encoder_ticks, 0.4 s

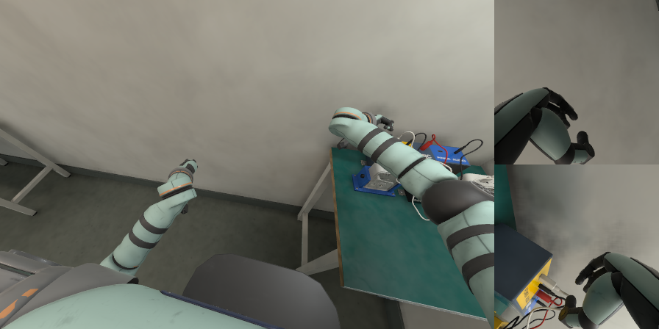R joints 66 30 -57 61 34 -124 64, 632 -334 960, -18 -93 -32, 98 -20 1, 12, tips 15 23 90, 15 57 92, 5 37 62. L joints -3 24 -15 132 1 -91 2, 401 340 879, 27 82 -51, -91 38 14, 12, tips 14 -22 90, 14 -57 92, 5 -36 62. Torso joints 263. Base. Head 14 49. Camera 122 19 1380, 56 16 -81, 24 -97 -2
2796,2394,1397,2737,2440,640,2776,12,15,23,90,15,57,92,5,37,62,2011,2322,1882,3546,2055,1011,2071,12,14,-22,90,14,-57,92,5,-36,62,263,0,0,2048,2204,2602

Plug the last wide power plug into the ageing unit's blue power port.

2747,2330,1509,2864,2456,412,2830,12,15,22,90,15,56,92,5,37,63,2011,2322,1882,3546,2056,1011,2071,12,14,-22,90,14,-57,92,5,-36,62,263,0,0,2048,2203,2602
